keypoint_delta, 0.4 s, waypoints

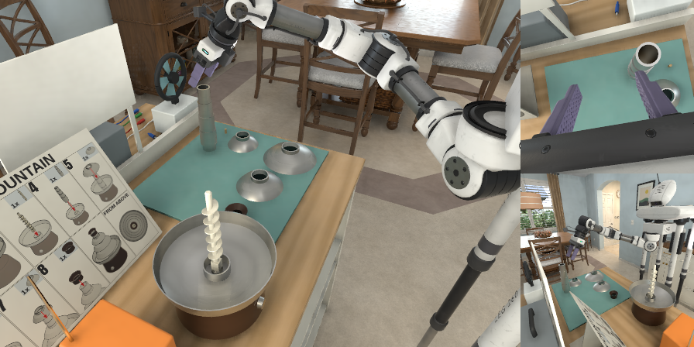R -153 364 875, -48 85 22, 42 0 91, 66. Base. Camera 654, 0 62 79, 100 0 0

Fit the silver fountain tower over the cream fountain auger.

R476537568496499535529499516 B500500500
